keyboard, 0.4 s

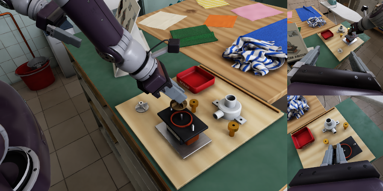R 44 376 424, 60 80 9, 14 0 -99, 13. L -215 245 603, 82 56 -14, -23 9 -97, 94. Base. Camera 1393, -9 65 76, 99 14 0

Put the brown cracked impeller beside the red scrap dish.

R> a8 f22 w94 x13 L> d1 f1 w2
